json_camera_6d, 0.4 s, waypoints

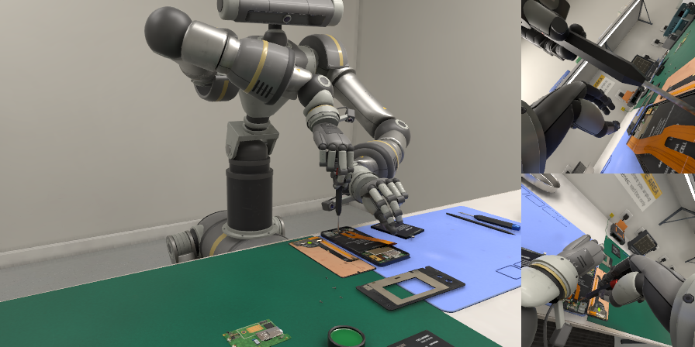R 147 17 765, -1 100 10, 25 10 -96, 2, tips 13 32 104, 20 47 105, 5 46 105, -8 36 47, -19 35 43. L 226 86 695, 31 73 -62, 15 60 78, 19, tips 13 -24 104, 20 -55 105, 6 -55 105, -8 -34 56, -18 -32 50. Camera 298, 0 -97 -23
{"right": {"position": [0.147, 0.017, 0.765], "rotation": [0.969, -0.012, 0.248, 0.248, 0.097, -0.964], "gripper": 0.002, "thumb": [0.013, 0.032, 0.104], "index": [0.020, 0.047, 0.105], "middle": [0.005, 0.046, 0.105], "ring": [-0.008, 0.036, 0.047], "little": [-0.019, 0.035, 0.043]}, "left": {"position": [0.226, 0.086, 0.695], "rotation": [-0.941, 0.329, -0.079, 0.146, 0.604, 0.783], "gripper": 0.019, "thumb": [0.013, -0.024, 0.104], "index": [0.020, -0.055, 0.105], "middle": [0.006, -0.055, 0.105], "ring": [-0.008, -0.034, 0.056], "little": [-0.018, -0.032, 0.050]}}

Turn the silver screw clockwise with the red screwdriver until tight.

{"right": {"position": [0.147, 0.022, 0.766], "rotation": [0.965, 0.098, -0.245, -0.255, 0.117, -0.960], "gripper": 0.000, "thumb": [0.014, 0.042, 0.100], "index": [0.019, 0.039, 0.103], "middle": [0.005, 0.041, 0.102], "ring": [-0.008, 0.037, 0.047], "little": [-0.018, 0.035, 0.043]}, "left": {"position": [0.225, 0.087, 0.695], "rotation": [-0.941, 0.329, -0.078, 0.146, 0.604, 0.784], "gripper": 0.019, "thumb": [0.013, -0.023, 0.104], "index": [0.021, -0.055, 0.105], "middle": [0.006, -0.055, 0.105], "ring": [-0.008, -0.034, 0.055], "little": [-0.018, -0.032, 0.050]}}
